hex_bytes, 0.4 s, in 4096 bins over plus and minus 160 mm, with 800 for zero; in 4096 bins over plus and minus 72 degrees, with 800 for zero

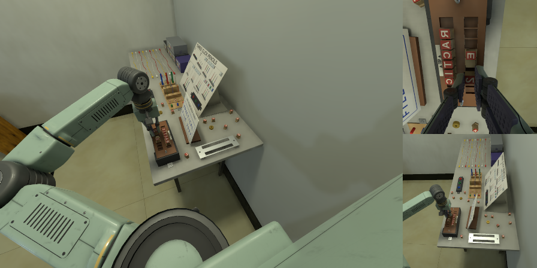R -208 467 440, 1 100 7, -93 4 -37, 15. Base. Camera 1345, 0 75 66, 100 0 0

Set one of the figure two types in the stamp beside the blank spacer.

81B814888800800800FFA800800800
